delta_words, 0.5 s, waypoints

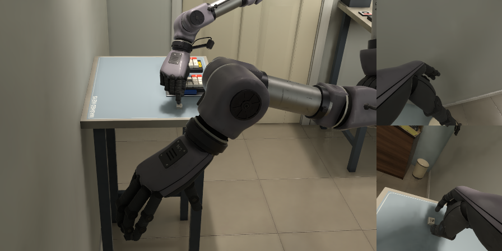R -5 660 1287, 1 100 0, -32 0 -95, 18, tips 15 23 124, 22 70 126, 5 43 74, -11 41 66, -27 38 59. L -25 485 551, 0 100 0, 94 0 35, 96, tips 15 12 123, 26 -105 124, 5 -106 125, -16 -106 122, -40 -102 103. Base. Camera 700, 2 51 86, 100 -4 0

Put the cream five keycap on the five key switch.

R down 12 tipaway 0t500501500i500500500m500500499r500500500l500500499 L away 1 tipaway 0 B500500500
